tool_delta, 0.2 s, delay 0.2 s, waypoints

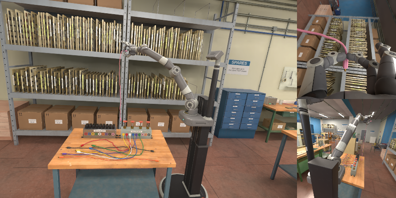R -280 -53 1913, -84 10 54, -8 -100 5, 0, tips 0 -13 159, 30 94 176, 0 9 162, -30 94 176. Base. Camera 925, 2 24 97, 100 -8 0

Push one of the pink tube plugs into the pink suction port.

R499502500499500500500t500516489i500500500m500475482r500500500 B500500500
